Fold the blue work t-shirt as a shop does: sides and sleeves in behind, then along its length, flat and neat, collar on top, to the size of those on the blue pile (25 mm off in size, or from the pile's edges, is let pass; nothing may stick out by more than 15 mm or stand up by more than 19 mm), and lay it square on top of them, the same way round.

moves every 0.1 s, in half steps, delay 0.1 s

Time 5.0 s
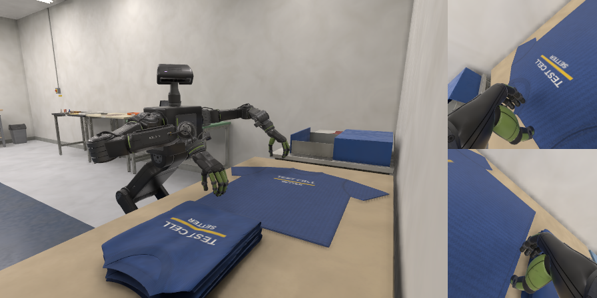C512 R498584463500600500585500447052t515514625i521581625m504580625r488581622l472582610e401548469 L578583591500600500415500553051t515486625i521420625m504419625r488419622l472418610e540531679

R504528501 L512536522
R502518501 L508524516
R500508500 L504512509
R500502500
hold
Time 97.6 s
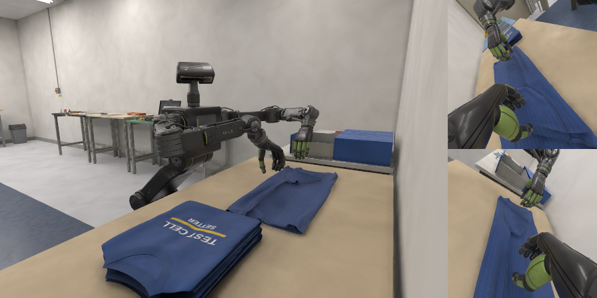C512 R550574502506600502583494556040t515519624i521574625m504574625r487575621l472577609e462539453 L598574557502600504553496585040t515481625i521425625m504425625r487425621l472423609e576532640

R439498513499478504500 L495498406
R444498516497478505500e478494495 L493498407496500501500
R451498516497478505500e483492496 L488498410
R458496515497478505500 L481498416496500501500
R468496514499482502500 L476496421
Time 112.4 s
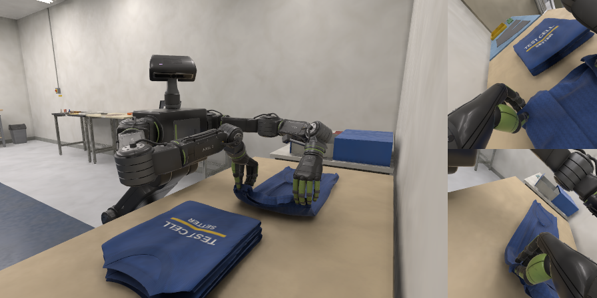C512 R521580470500600500553500585001t514533624i521549625m502550625r487548622l473549610e453543401 L566581440500600500553500585002t517457622i521440626m504441626r487448622l472447609e553535527

R502486508498500500500 L502486508
R505478511e518482508 L505478511498500500500
R508474515497498503500e520478505 L506474515497500503500
R509468518 L509468518497500503500
R507464521497500503500 L509464520497500503500
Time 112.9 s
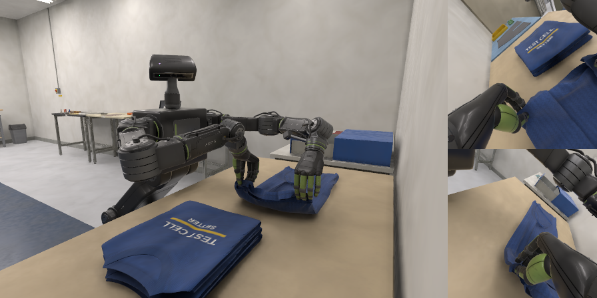C512 R523576472499600499553502585001t514533625i521549625m502549625r487548622l473549610e456539402 L568577442499600499553502585002t517457622i521440626m504441626r487448622l472447609e554533529

R509462520494500501500 L511458520496500501500
R509462520494500501500 L512462522496500501500t502475487
R509462520497500503500 L509462520497500503500
R509462518497500503500 L509462520497498503500
R509462518496500501500 L511462520495500503500
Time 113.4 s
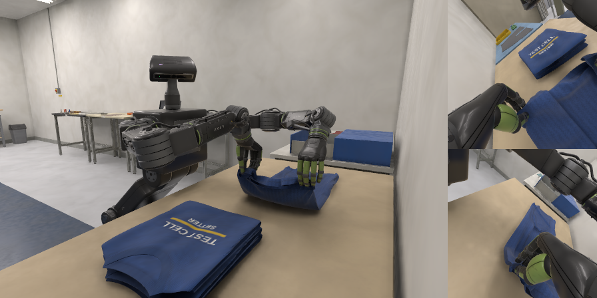C512 R526566477496600495553506585001t514533625i521549625m502549625r487548622l473549610e465531406 L571566447497600495553506585002t517457622i521439626m504441626r487448622l472447609e556529535

R509464518496500501500 L511462520
R509466518497500503500 L509466518497500503500
R508472515 L506472515
R505478511498500500500 L505478511498500500500
R502484508 L502484508
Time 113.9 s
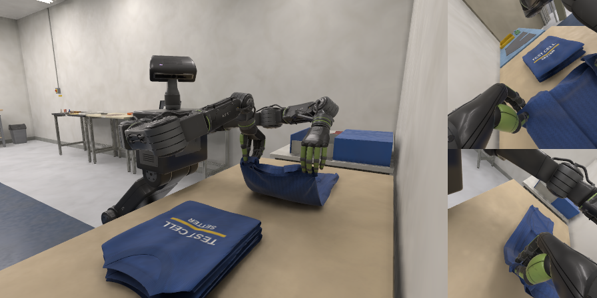C512 R528558481495600492553510585001t514533625i521549625m502549625r487548622l473549610e470527410 L574558451494600492553510584002t517457622i521439626m504441626r487448622l472447609e557527538

R499490504498500500500 L499490504
hold
hold
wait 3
L496500501
hold
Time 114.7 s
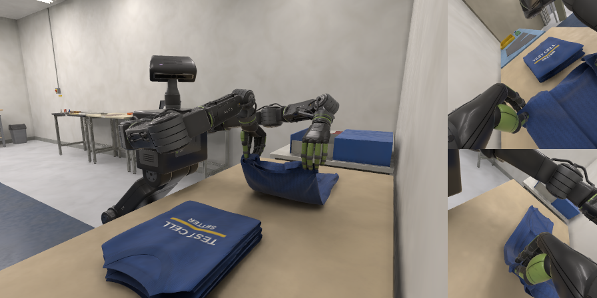C512 R528556482494599491552511584001t514533625i521549625m502549625r487548622l473549610e472525411 L574556452494599491553510584002t517457622i521439626m504441626r487448622l472447609e557526539

hold
hold
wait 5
B500504500
B500512500
B500522500
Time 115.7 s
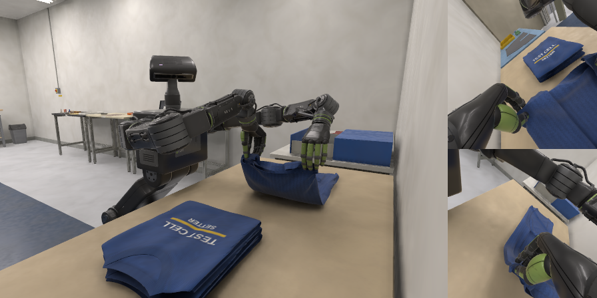C512 R529556483495599491552510584001t514533625i521549625m502549625r487548622l473549610e473525413 L575557453495600492553510584002t517457622i521439626m504441626r487448622l472447609e559526541

B500533500
B500543500
B500550500
B500556500
B500560500
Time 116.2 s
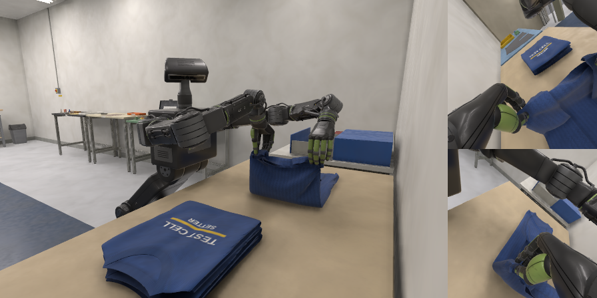C512 R542556504494599491552511584001t514533625i521549625m502549625r487548622l473549610e486525433 L588557474494599491553510584002t517457622i521439626m504441626r487448622l472447609e571526561

B499562500
B499562500
B500561500
B500558500
B500553500
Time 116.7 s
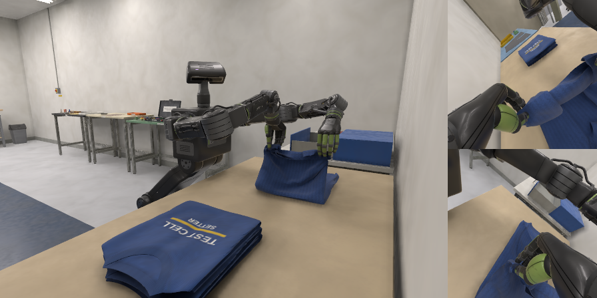C512 R560556533494599491552511584001t514533625i521549625m502549625r487548622l473549610e503525462 L606556503494599491553510584002t517457622i521439626m504441626r487448622l472447609e589526589

B500547500
B500539500
B500530500
B500519500
B500508500
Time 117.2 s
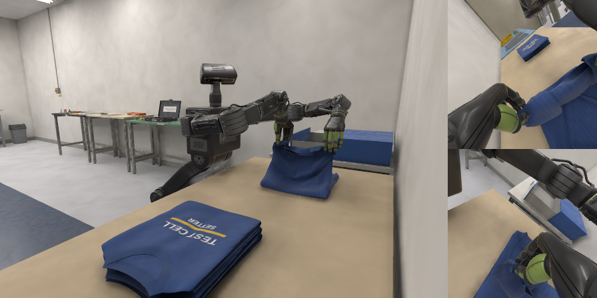C512 R570556549494599490552511584001t514533625i521549625m502549625r487548622l473549610e513525477 L616557519494599491553511584002t517457622i521439626m504441626r487448622l472447609e599526604

hold
hold
hold
hold
hold
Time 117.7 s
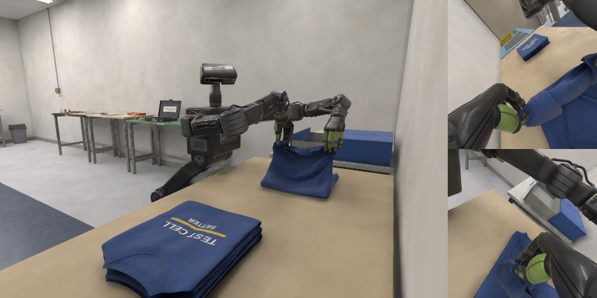C512 R570556549494599491552511584001t514533625i521549625m502549625r487548622l473549610e514525478 L616556519495599491553510584002t517457622i521439626m504441626r487448622l472447609e600526606

hold
hold
hold
hold
hold
hold
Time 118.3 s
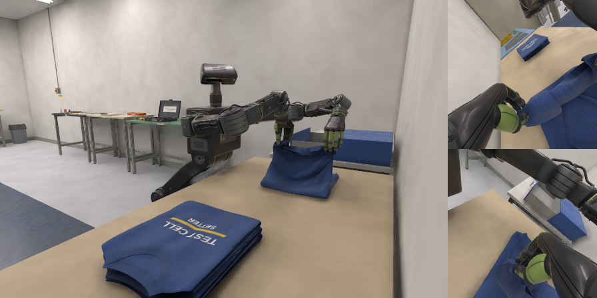C512 R571556549494599491552511584001t514533625i521549625m502549625r487548622l473549610e514525478 L616557519494599491553510584002t517457622i521439626m504441626r487448622l472447609e600526606

R501502506 L501500506
R504504509498500500500 L503504512498500500500
R508508515497500503500 L506508517497500503500
R511510520495500503500 L512510522495500503500
R513516526494500501500 L515514525495500503500
R515518527494500501500 L515518527495500503500
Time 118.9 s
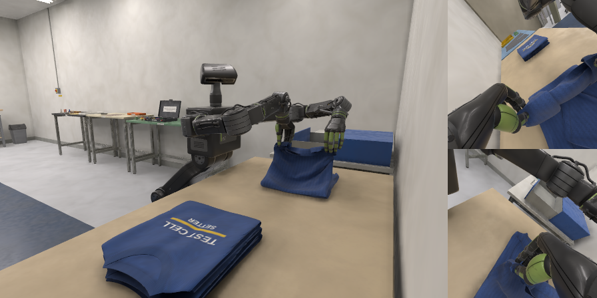C512 R573558553492599488552514584001t514533625i521549625m502549625r487548622l473549610e519525482 L619559523493599489553514584002t517457622i521439626m504441626r487448622l472447609e602529611

R515520527495500503500 L514518530495500503500
R515520527495500503500 L514518530493500504500
R515518527495500503500 L515518527493500504500
R515520525495500503500 L515520527495500503500
R514522523494502501500 L515520525495500503500
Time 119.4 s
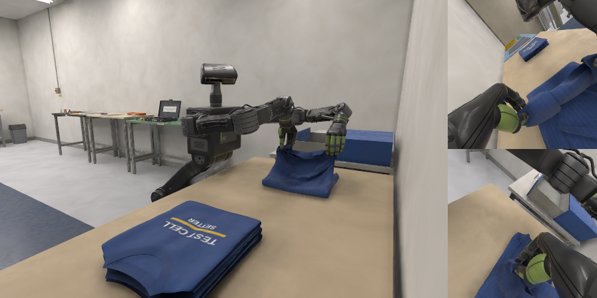C512 R578564560489598483552520583001t514533625i521549625m502549625r487548622l473549610e527525490 L624565530489598483552520583002t517457622i521439626m504441626r487448622l472447609e604534619

R512522524494502501500 L513522526495500503500
R513522526495500503500 L513522526495500503500
R513520526495500503500 L512522524493500504500
R512522524494500501500 L512522524493500504500
R512522522494500501500e520498530 L512522524495500503500
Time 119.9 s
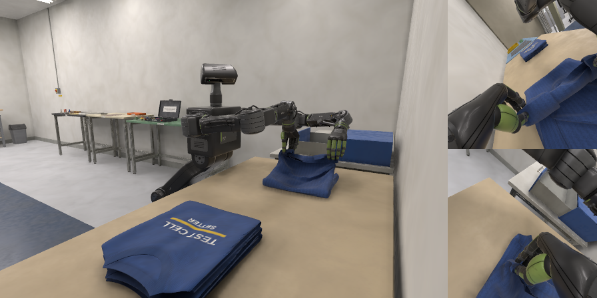C512 R582570566486597478551526582001t514533625i521549625m502549625r487548622l473549610e532526496 L628571536486596478551526582002t517457622i521439626m504441626r487448622l472447609e605539624

R512522522495500503500 L512522522497500503500
R512524522495500503500 L512524522495500503500
R512526522494500501500i497481491 L512524522495498503500
R512526522494500501500 L512526522495500503500
R512524522495500503500 L511524520495500503500
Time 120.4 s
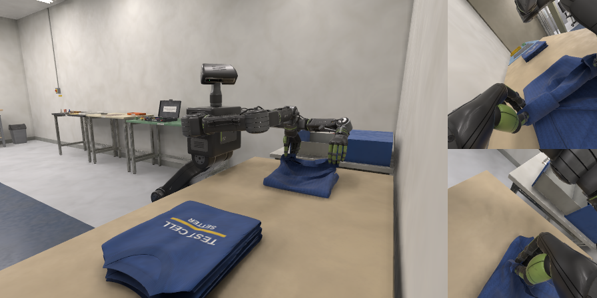C512 R586577572483595473551532580001t514533625i521549625m502549625r487548622l473549610e537527505 L632578543483595473550532580002t517457622i521439626m504441626r487448622l472447609e605544628

R511526520495500503500t505536484m503489495 L509526520495500503500
R511528520494500501500 L509526520495500503500
R509526520494500501500 L511526520495500503500
R509522518497500503500t505537484 L508522516
R506520515497498503500 L505520513496500501500
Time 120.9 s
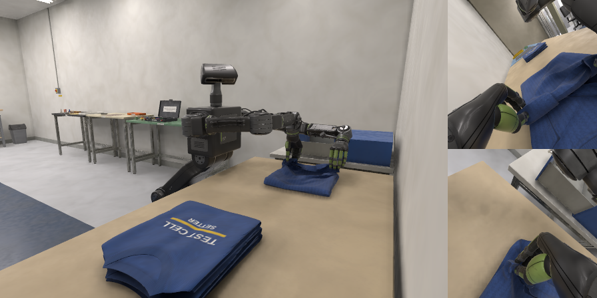C512 R589585578480593468550538578001t515533625i522548625m502549626r487548622l473549610e542531514 L635586548480592468549538578002t517457622i521439626m504441626r487448622l472447609e604549630

R504514509 L504514509
R501508506498500500500t505537483 L502508508498500500500
R499504502 L499504504
R498500500
hold
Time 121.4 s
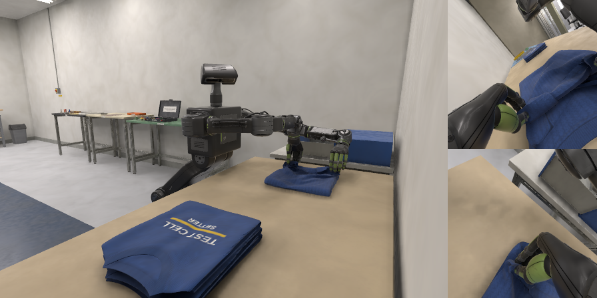C512 R591589580478591466548541578000t515533625i522548625m502549626r487548622l473549610e544533518 L637590551479591465549541577002t517457622i521439626m504441627r487448622l472447609e604552630

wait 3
L498496499
R495498497
L496496499
R498498499
hold
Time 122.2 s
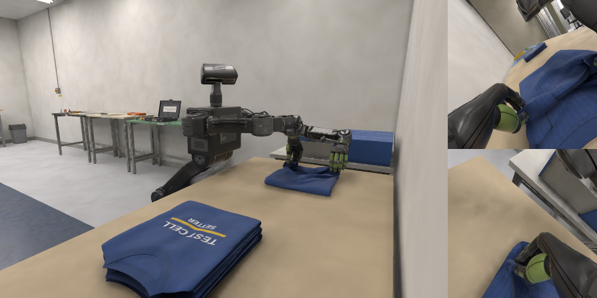C512 R591589580479591466548540578000t515533625i522548625m502549626r487548622l473549610e543533518 L637589550479591465549541577002t517457622i521439626m504441627r487448622l472447609e604552630

hold
hold
R498502500498500500500 L498502499497500503500
R499506502495500503500 L498506499493500506500
R499508502495500503500 L498506499493500504500
R499508502494500501500 L498506499493500504500
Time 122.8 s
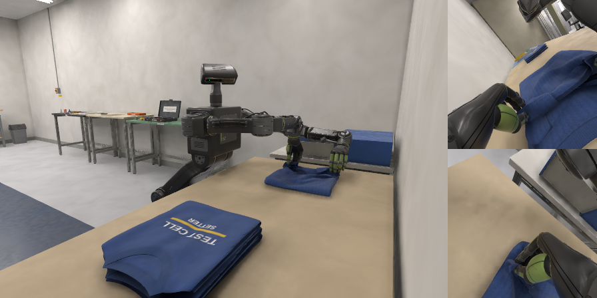C512 R591590580477590464548543577000t515533625i522548625m502549626r487548622l473549610e544533520 L637591550476590463548544576001t517456622i521439626m504441627r487448622l472447609e604553629

R496508501494500501500 L496508499491500504500
R496506501497500503500 L496506499493500504500
R498504500 L498502500497500503500
R498500500498500500500
hold
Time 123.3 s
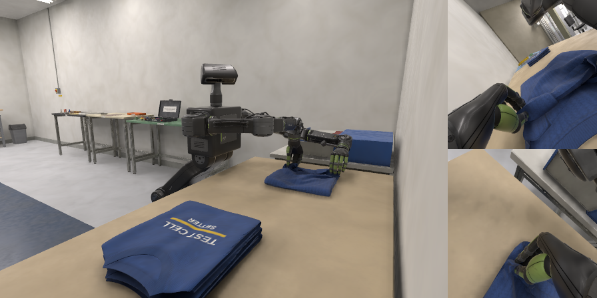C512 R591592581475589461547547575000t515533625i522548625m502549626r487548622l473549610e545534523 L637592550473587458546550573001t517456622i521439626m504441627r487448622l472447609e603555627

L496498499
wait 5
Rt504532487i497486494m503492496r500502500l499503500 L496496499t501481490i499517493m501509495r500498500l500497500
R498496499t502513495i499502499m502506499r500507500l498508501 Lt499498498i500505497m501500497r500492500l500492500
Rt500493499i500520502m501514499r499519501l499520501 L498494500t498517502i500493499m500490499r500480501l499484500
R498494500t500486500i499521501m501517500r500521501l500522500 L499494502t498522503i500489500m500488500r501485500l500483500
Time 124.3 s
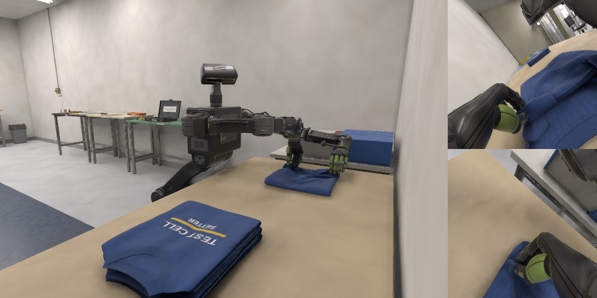C512 R591592581475588460547547575001t515534625i523549625m503551626r487550622l472552610e545534523 L637592550473587458546550573002t517457622i521439626m504440626r487445622l472444609e603555627

R499494502t500483501i498518500m501513499r501514500l501515499 L499494502t498523502i500487500m500488500r501492499
R499494504t500491500i499510499m500511500r501508499l502506499 L499492502t499512501i500494500m500495500r500495499l501493500
R501494504t500498500i500504499l501503499 L499492504t500503500
R501494504t500501500 L500492506m500501500
R501492506m500501500 L500492506
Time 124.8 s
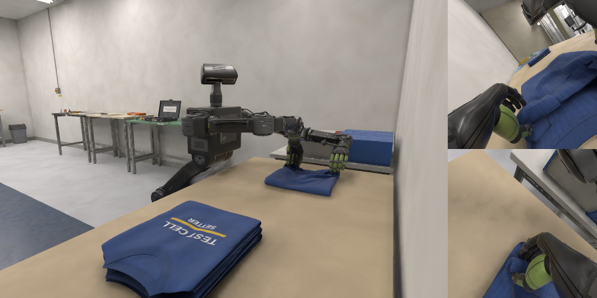C512 R592591582475588460547547575037t515520624i521573625m504572625r488572622l473574609e545533524 L638591551473587458546550573038t515480624i521427625m504427625r487427622l472425610e603555628

R501492506 L501492506t500499500
R501494506 L501494506
R501496504 L499494504
R499496504 L499496504
R499494502 L499496504
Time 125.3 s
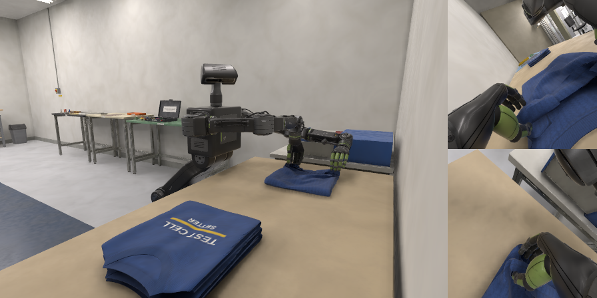C512 R593590583475588460547547575036t515521625i521573625m504572625r488572622l473575609e546533526 L639590552473587458546550573036t515479624i521427625m504428625r487427622l472425610e603554628

hold
R498498500 L496496501
hold
hold
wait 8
R497494497503500497500 L496494499501500498500
